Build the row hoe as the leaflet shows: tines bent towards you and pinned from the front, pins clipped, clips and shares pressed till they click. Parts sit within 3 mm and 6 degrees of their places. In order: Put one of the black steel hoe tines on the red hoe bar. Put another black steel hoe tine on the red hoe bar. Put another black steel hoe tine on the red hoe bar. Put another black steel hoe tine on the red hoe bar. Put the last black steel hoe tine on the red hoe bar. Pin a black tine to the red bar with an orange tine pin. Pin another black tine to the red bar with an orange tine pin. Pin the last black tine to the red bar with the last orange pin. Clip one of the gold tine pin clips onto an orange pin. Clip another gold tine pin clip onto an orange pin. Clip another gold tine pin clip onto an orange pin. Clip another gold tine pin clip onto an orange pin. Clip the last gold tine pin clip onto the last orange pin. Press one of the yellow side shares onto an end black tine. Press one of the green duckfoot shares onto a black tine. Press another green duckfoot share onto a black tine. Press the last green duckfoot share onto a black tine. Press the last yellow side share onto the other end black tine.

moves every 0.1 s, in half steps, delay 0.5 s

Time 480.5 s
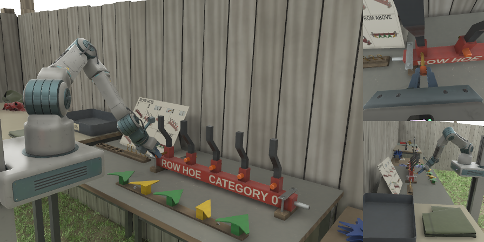C511 R478605588546570554576500435016e399497582

R507500508
R507500508
R507498508
R507500508
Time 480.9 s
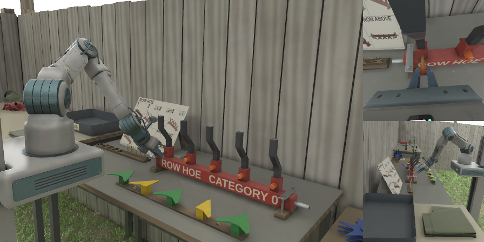C511 R479605590546571554576500435016e400497582

R507500508
R507500506
R507500506
R507500508
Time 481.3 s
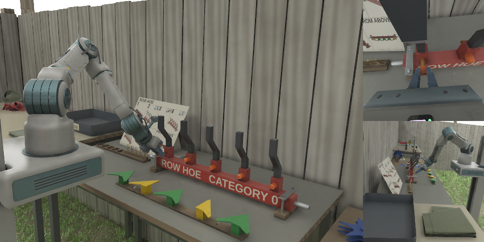C511 R481605592546570554576500435016e401496582

R508500510
R507498508
R507498506
R507500508e500504500
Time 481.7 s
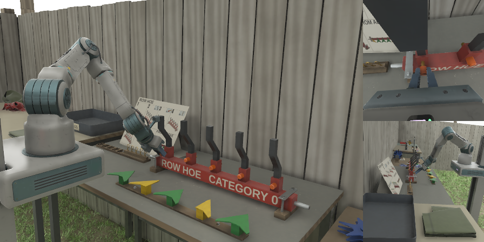C511 R482605594546570554576500435016e402496581

R508500510e501508502
R507500508
R510498509
R510498511
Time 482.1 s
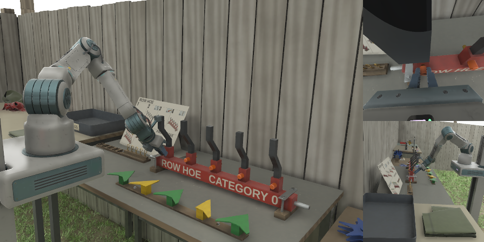C511 R484605595546570554576500435016e403496581

R500500500
hold
hold
hold
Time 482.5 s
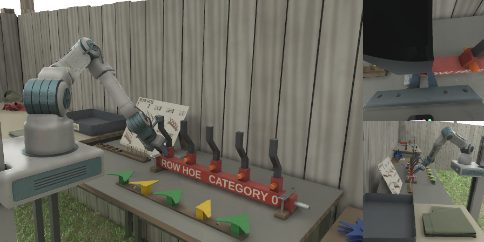C511 R485605597546571553576500435016e404496581

hold
hold
R503498501500500500516
hold
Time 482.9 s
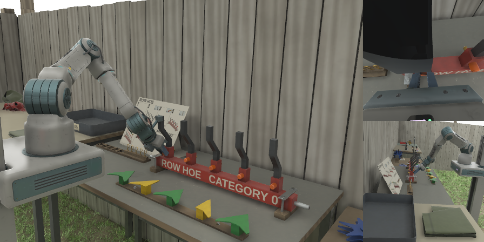C511 R485605597546571554576500435016e404497581

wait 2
R493498494
R482492481
R471486474501504502500
R466482483500512506500
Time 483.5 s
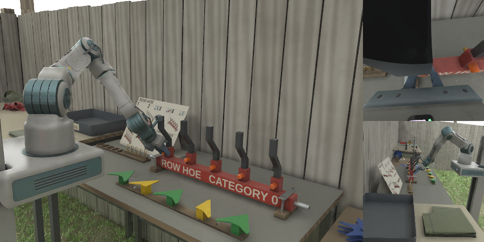C511 R485605597546571554576500435032e404496581

R464484501500520513500
R468488518499526515500e475450477
R472490529498532518500e482452475
R476492532499532520500e495452474
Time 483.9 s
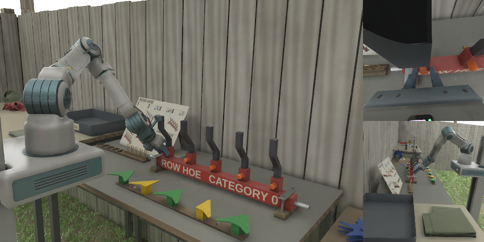C511 R483604595546571554576500435032e403495581

R478494532499532520497
R479496529498532518500
R480496527498532518500
R481498524499532520500
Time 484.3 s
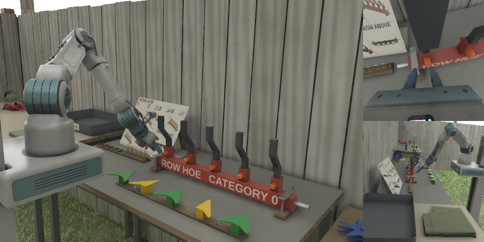C511 R476601594547574547566506425032e398486577

R483498523499532520496
R486500520499532520500
R487502517499532520500
R487504517499532520500
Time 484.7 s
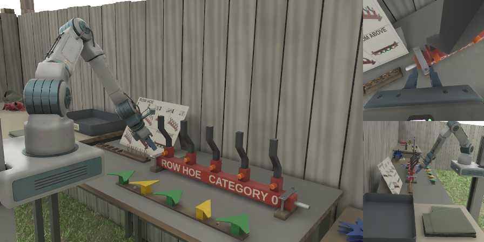C511 R471599601546581535544513411029e398477572

R488504519499530520496
R486502520498530518500
R484502521498532518500
R483502523499532520500
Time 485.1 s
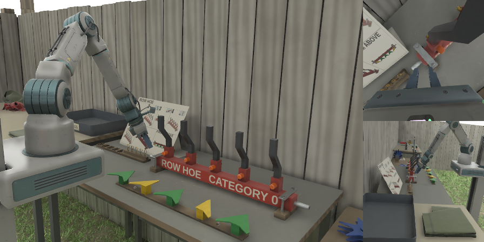C511 R467599606541588523519517403025e405472568

R484502525499532520500
R484500525499532520500
R482500526498530518500
R486500525499526515500
